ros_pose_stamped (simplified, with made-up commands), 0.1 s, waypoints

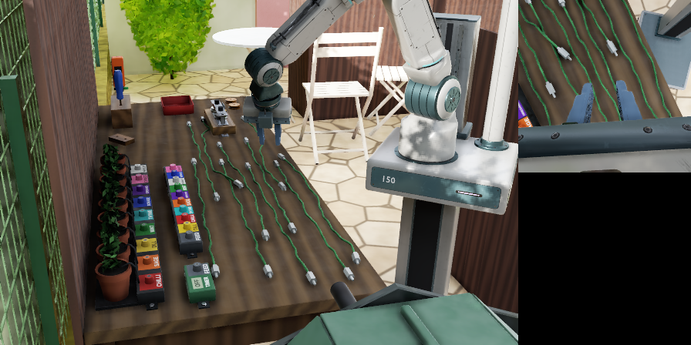R 304 -343 180, -40 -11 -91, -29 96 1, 29. Base. Camera 1598 256 699, -83 -40 -39, -44 90 0
pose: {position: {x: 0.3038, y: -0.3434, z: 0.1798}, orientation: {x: 0.145, y: -0.967, z: 0.026, w: 0.208}}
gripper: {position: 0.0290}
base: {forward: 0.0000, left: 0.0000, turn_left: 0.000}

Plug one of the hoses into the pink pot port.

pose: {position: {x: 0.2909, y: -0.4061, z: 0.1635}, orientation: {x: 0.179, y: -0.949, z: 0.047, w: 0.254}}
base: {forward: 0.0001, left: 0.0000, turn_left: 0.000}
